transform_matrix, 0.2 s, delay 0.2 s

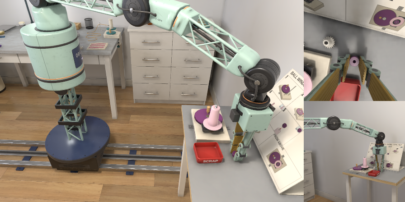R 948 -610 808, 0 0 -100, 11 -99 0, 28. Camera 646 -1202 1457, -4 82 -58, 100 5 0
matrix: 0.993 0.114 0.001 0.948 0.114 -0.993 0.004 -0.610 0.002 -0.004 -1.000 0.808; gripper: 0.028

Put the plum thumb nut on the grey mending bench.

matrix: 0.993 0.114 0.001 0.948 0.114 -0.993 0.005 -0.610 0.001 -0.005 -1.000 0.807; gripper: 0.043
